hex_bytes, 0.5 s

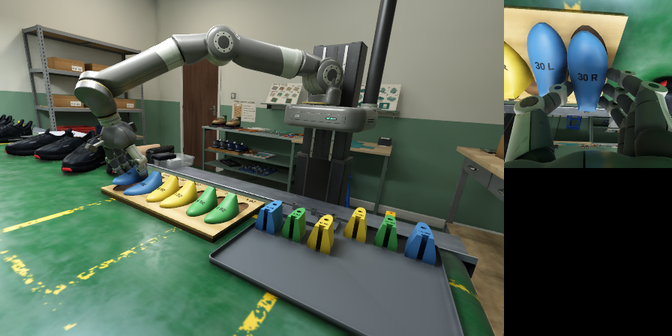R -398 243 800, 20 93 32, -85 0 52, 51, tips 0 -38 175, 30 39 178, 0 37 178, -30 31 178. Base. Camera 317, 2 26 97, 100 -7 0

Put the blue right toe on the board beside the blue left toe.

8418098A17A580D806C25800800800800800800800800800800800800800800800
